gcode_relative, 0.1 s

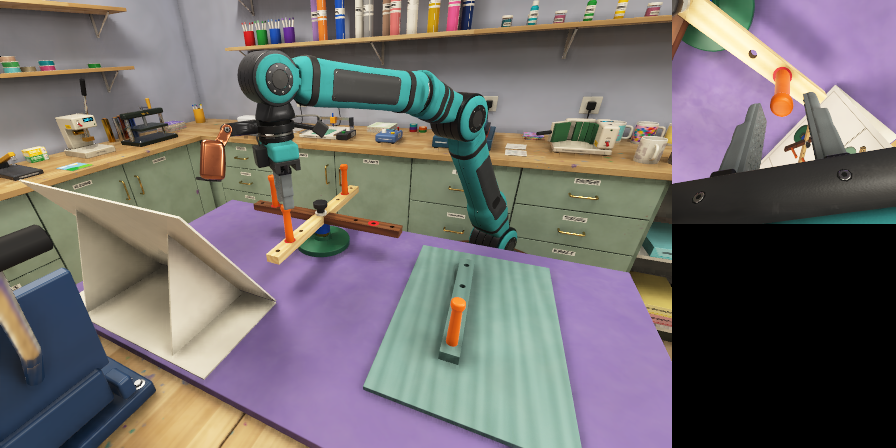R 850 -311 185, -1 0 -100, 53 85 -1, 34. Camera 1284 119 440, -72 -51 -47, -56 83 -5

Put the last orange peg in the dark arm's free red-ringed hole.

G91 G1 X2.7 Y19.9 Z1.7 A0.0 B0.0 C0.6 S34.4
